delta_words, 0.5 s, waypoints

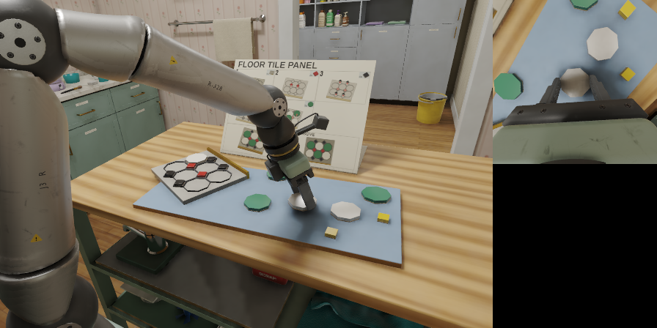R 99 372 569, 33 94 10, 29 0 -96, 57. Camera 411, -3 45 89, 100 7 0

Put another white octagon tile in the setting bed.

R left 61 up 40 away 32 ccw 4 close 20
